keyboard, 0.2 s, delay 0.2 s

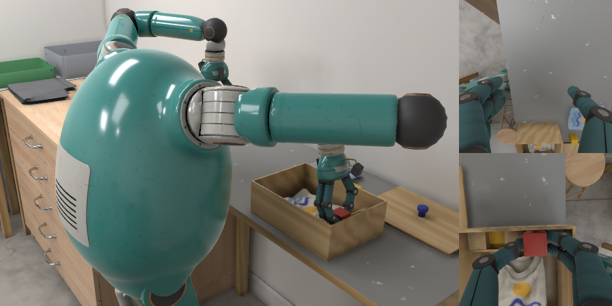R 260 585 1002, 17 97 -20, -79 2 -61, 31, tips 0 -24 146, 12 24 146, -12 23 146. L -41 480 1466, 0 100 0, 85 0 53, 105, tips 0 62 146, 12 -60 147, -12 -61 147. Base. Camera 677, 0 40 92, 100 -1 0

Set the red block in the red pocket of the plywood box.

R> f4 x15
